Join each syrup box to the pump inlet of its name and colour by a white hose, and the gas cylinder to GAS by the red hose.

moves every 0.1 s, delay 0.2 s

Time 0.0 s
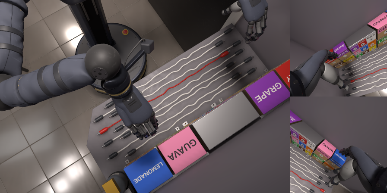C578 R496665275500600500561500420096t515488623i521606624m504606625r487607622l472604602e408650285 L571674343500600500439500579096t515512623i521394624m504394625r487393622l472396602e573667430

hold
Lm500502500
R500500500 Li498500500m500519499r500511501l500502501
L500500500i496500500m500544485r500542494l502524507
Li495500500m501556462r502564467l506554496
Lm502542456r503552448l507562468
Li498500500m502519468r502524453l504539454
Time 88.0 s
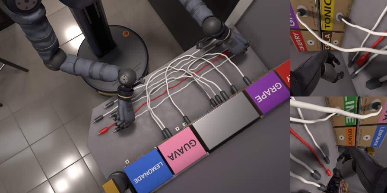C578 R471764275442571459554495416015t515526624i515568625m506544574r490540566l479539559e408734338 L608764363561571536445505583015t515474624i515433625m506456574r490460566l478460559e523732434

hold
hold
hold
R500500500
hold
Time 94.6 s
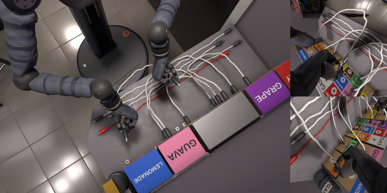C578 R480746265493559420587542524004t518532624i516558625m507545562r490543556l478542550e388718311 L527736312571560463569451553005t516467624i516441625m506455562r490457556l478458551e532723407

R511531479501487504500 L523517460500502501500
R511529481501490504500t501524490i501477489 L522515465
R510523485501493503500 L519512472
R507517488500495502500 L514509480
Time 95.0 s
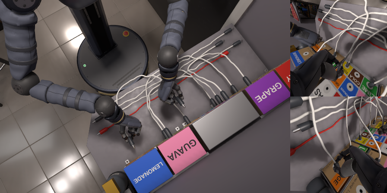C578 R485759256505561421577548542004t515533624i521559625m507545562r490543556l478542550e392715307 L535743293568561460573449547005t516467624i516441625m506455562r490457556l478458551e533717395

R504509494500497501500t504521492i503481492 L507505490
Rt503514496i502488496 Lt502478492i504521492
Rt503511497i502491497 Lt500485495i502513495
L500500501t500488496i502511496
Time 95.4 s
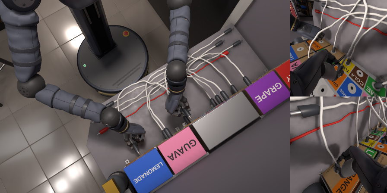C578 R488766252508561421573550547004t515533624i516559625m507545562r490543556l478542550e396715305 L540746286568561460573450547005t516467624i516441625m506455562r490457556l478458551e532714391

Rt502511497 L501500500
Rt501511497
Lt501489497
L501500500
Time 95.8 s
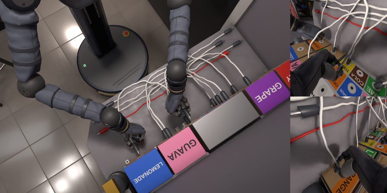C578 R488765252508561421573550547005t516532624i516560625m507545562r490543556l478542550e395715305 L540746286568561460573450547005t514467624i516440625m506455562r490457556l478458551e532714391

hold
L500500500
R500500500
hold
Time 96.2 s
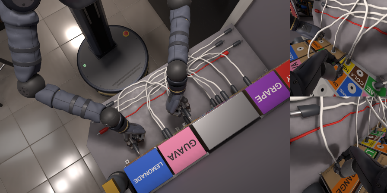C578 R488765252508561421573550547005t516532624i516560625m507545562r490543556l478542550e395715305 L540746286568561460573450547005t514468624i516440625m506455562r490457556l478458551e533714391

R500501499t500511497 L501501499
R501503498 L502502497501500500500
R503503498 L503502496
R503502497 L503501495
R502500497 L502500496
R502498497 L501498496
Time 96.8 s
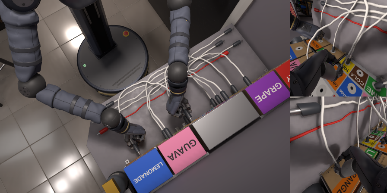C578 R489766251508561421573550547005t515532624i516560625m507545562r490543556l478542550e397715305 L541747285568562460573450547005t514468624i516440625m506455562r490457556l478458551e532713390

R501498498 L501498497
R501499499
hold
Lt501485495i501514495
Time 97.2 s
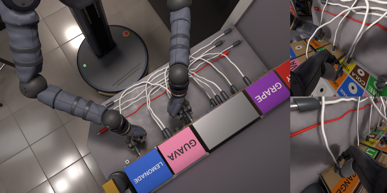C578 R489766250508561421573550547005t515532624i516560625m507545562r490543556l478542550e397715305 L542747283568562460573450547005t514468624i517440625m506455562r490457556l478458551e532712388

Lt501483494i502517494
R501499499 Lt502479493i503520492
R501498498 L501499498t502477492i504523491
R501498497t499512496i501488496 L501498497t503475490i505525489
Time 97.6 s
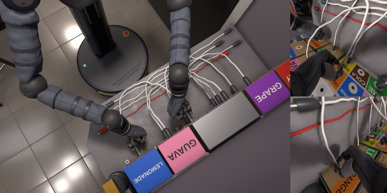C578 R489766250508561421573550547005t515532624i516560625m507545562r490543556l478542550e397715305 L542746283568562460573450547005t514467624i516440625m506455562r490457556l478458551e532712388

R502499496t500515495i502486495m500500501 L502499496t502475490
R502499495t500517494i502483494 L503500495
R503499493t501519493i503481493 L504499494
R503499492t501522492i504478491 L505499494
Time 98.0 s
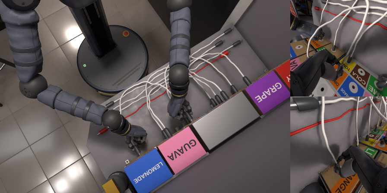C578 R489765250508561421573550547005t515533624i516560625m507545562r490543556l478542550e398714304 L542746283568562460573450547004t514467624i516441625m506455562r490457556l478458551e532712387

R504499492t502524491i505476490 L505499494
L505498494
R502501497
hold
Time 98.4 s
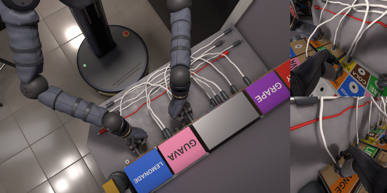C578 R490765248508561422573550547003t514534624i519559626m507545563r490543556l478542550e399714304 L543746282568562461573450546004t514467624i516441625m506455562r490457556l478458551e532711386

hold
R502500497t503518494i504482493 L503500498t501481493i504519492
R500500499t501506498i501494498 L501500501t500494498i501507498
R498501503t500499500i500501500 L497501505t500501500i499499500
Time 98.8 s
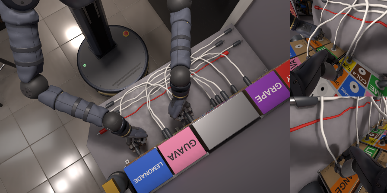C578 R490765249508562422573550547004t513533624i516559625m507545563r490543556l478542550e399714304 L543746282568562460573450546004t514467624i516441625m506455562r490457556l478458551e532711387

R496502507t500498500i499502500 L493501509t500502500i499498500
R495501509t500497500i499503500 L493501510501500500500t501503500i499497500
R495500509501500500500t500497500i499504500 L494500509t501504500i500497500
Rt501496500i499505500m500498503r500498503l501498502 Lt501504500i499495500m500501505r500500503l500502504
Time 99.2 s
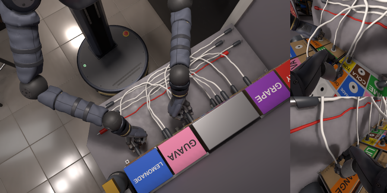C578 R489766250508561421573550547008t513530624i516562626m507545563r490543556l478542550e397715305 L541746284568562460573450547008t513469624i516438626m506455562r490457556l478458551e532713389

Rt502497500m500497505r500499503l500498505 L499501501m500501504r500501504l500501503
Rm500500506r500498507l500499504 Lm500501508r500502507l501502506
Ri500501500m500500504r500499503l500499506 Lm500500505r500501504l501500503
Rr500500502 Lr499499503l500500503
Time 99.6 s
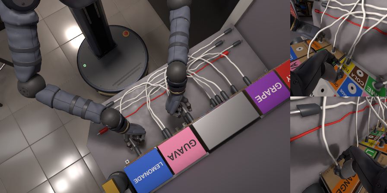C578 R488766252508562422573550547013t514527624i515567626m507542567r490542559l478540554e396715305 L540746286568562461573449546014t514473624i515433626m507456566r490458559l478459554e532713390

Rm500500502r500500502l501499504 Lm500500502r500500502l500500502
Rm500500502 L499499501m500500502r500500502
R500499501r500500502 Lm500500502
Rm499500502r500500502 Lm500500502r500501501l500500501
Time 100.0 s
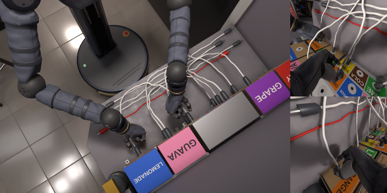C578 R488766252508562422573550547014t515527624i515567626m507543570r490541563l479539559e396715305 L540746286568562461573449546014t515473624i515433626m507456571r490458564l478460558e532713390

Rm499500502 Lm500500502r500501501
R499500500m500500502
Rm500500502r500499501 L500499500r500500501l501501501
R500500500t500503501i500494500m500501502 Lt500496500i500506500r500500501
R501500500 L501499499
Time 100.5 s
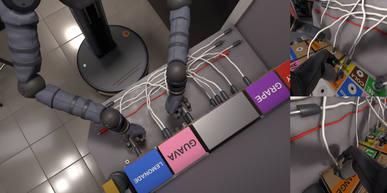C578 R488766252508562422573550547014t515527624i515568626m506543573r490541565l479539559e396715305 L540746286568562461573449546014t515473624i515433626m507457574r490460565l478460559e532714390

Rt500504501i500494500 L502499499t501496500i501506500
R501500500t500505500i501494500 Lt500496500i501507499
Rt500506500i501494500 Li501506500
Rt500506500i501494500 Lt500497500i500505500
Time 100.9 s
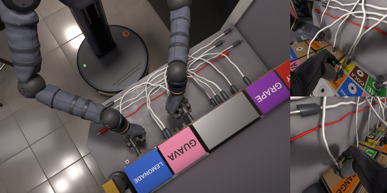C578 R488766252508562422573550547008t515530625i515562626m506544574r490540566l479539559e396715305 L540746285568562461573449546007t515469624i516439626m507457574r490460566l479461560e532713390

R500499499t500506500i500494500 Lt500496500i500499500
R500499498t500503499i500497499 L501500499t500496500
R501499496t502516494i503483493m500500498r500500499l500501499 L503499498t500498500
R502498494t504531485i507469483m500500497r500500497l500500498 L504499496t501489496i502516495m500500499r500500499l500500499
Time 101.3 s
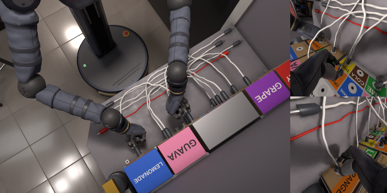C578 R488766252508562422573550547001t515534625i516557627m506544574r490540566l479539559e396714305 L540746285568562461573449546002t515466624i516442626m507457574r490460566l479461560e532713390

R504498491t506544473i510458470m500500497l501500497 L505499493t502480492i505527489m500500497r500500497l500500497
R506497488t506545473i510457470m500500497r500500497l501500497 L507499490t503471486i507535482l501500497
R508497484i510458470m500500497r500500497 L511499488t504465482i508536479m500500497r500500497
R510498481m500500497r500500497l500500498 L514499485t504461478i508538475m500500497r500500497l501499497
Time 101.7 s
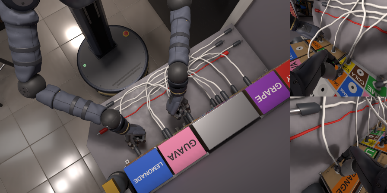C578 R488765251508563422573550547000t516537624i516555625m506544571r490540563l479539557e397714304 L541745285568562461573449546000t516465624i516444625m507456572r490460564l479461558e532712388

R511498479m500500497r500500497l500500498 L516499483t505458475i510541472m500500497
R511497478 L517500482t504458475i509542471m500500497r500500497
R511497478m500500497r500501497l500501498 L517499484m500500497r500500497l500500498
R511497478 Li509544470m500500497l500500498
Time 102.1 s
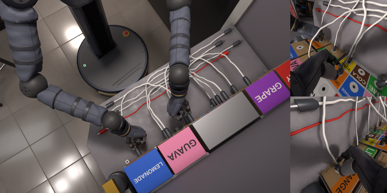C578 R489765250507563423572550548000t517538624i517557626m506544568r490540560l479539554e400713303 L541745283567563461573449545000t519463623i517443625m507456569r490460561l479460555e532710386

R510498481i509454470m500500497l500501498 L515500487m500500497r500499497l500500498
R507499487 L511501492
R505500492m500501498r499501499l500501499 L507502495m500499498l500499499
R504500495 L505502497
